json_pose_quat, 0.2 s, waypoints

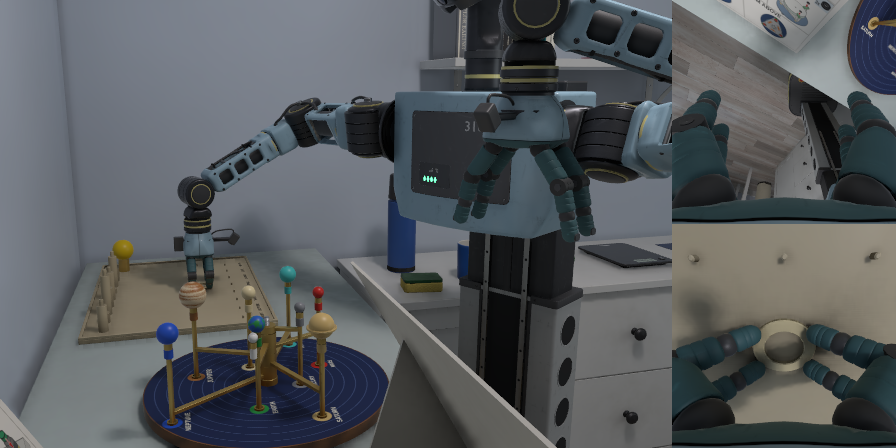R 246 -592 4, 0 0 -100, 50 87 1, 34, tips 19 -25 110, 19 25 111, -19 25 111, -19 -25 111. L 371 262 307, 0 0 -100, 0 -100 0, 112, tips 19 66 131, 19 -66 131, -19 -66 131, -19 66 131. Base. Camera 1007 615 448, -69 -70 -21, -71 70 0
{"right": {"position": [0.246, -0.592, 0.004], "rotation": [0.001, 0.260, 0.966, 0.003], "gripper": 0.034, "thumb": [0.019, -0.025, 0.110], "index": [0.019, 0.025, 0.111], "middle": [-0.019, 0.025, 0.111], "ring": [-0.019, -0.025, 0.111]}, "left": {"position": [0.371, 0.262, 0.307], "rotation": [0.001, -1.000, 0.000, 0.001], "gripper": 0.112, "thumb": [0.019, 0.066, 0.131], "index": [0.019, -0.066, 0.131], "middle": [-0.019, -0.066, 0.131], "ring": [-0.019, 0.066, 0.131]}, "base": [0.000, 0.000, 0.000]}

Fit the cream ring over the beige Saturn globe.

{"right": {"position": [0.246, -0.593, 0.012], "gripper": 0.020, "thumb": [0.019, -0.023, 0.109], "index": [0.019, 0.022, 0.110], "middle": [-0.019, 0.021, 0.109], "ring": [-0.019, -0.021, 0.110]}, "left": {"position": [0.372, 0.262, 0.307]}}
